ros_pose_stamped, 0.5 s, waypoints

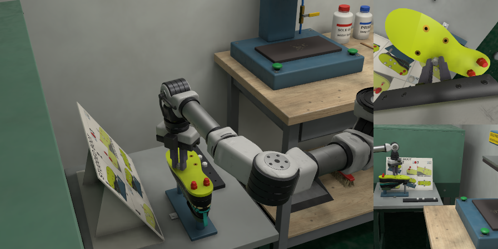R 711 177 962, 1 0 -100, -100 0 -1, 15. Base. Camera 125 1052 1717, 46 -72 -51, -85 -52 -3
pose: {position: {x: 0.7110, y: 0.1767, z: 0.9616}, orientation: {x: -0.707, y: 0.707, z: -0.003, w: 0.001}}
gripper: {position: 0.0155}
base: {forward: 0.0000, left: 0.0000, turn_left: 0.000}

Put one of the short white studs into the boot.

pose: {position: {x: 0.7107, y: 0.1767, z: 0.9605}, orientation: {x: -0.173, y: 0.985, z: -0.003, w: 0.002}}
gripper: {position: 0.0000}
base: {forward: -0.0001, left: -0.0001, turn_left: 0.000}
